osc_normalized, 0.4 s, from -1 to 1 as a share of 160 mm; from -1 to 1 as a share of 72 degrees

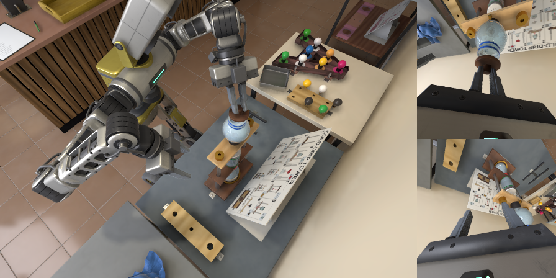R 409 -301 1165, 43 26 -87, -52 86 0, 66. L 485 -119 1235, 41 -39 -82, 69 72 0, 15. Base. Camera 586 -487 1729, -23 43 -87, 90 44 -2

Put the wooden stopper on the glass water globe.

[0.000, 0.000, 0.000, 0.000, 0.000, 0.000, -0.21, -0.006, -0.006, -0.072, 0.000, 0.000, 0.000, 1.00, 0.000, 0.000, 0.000]
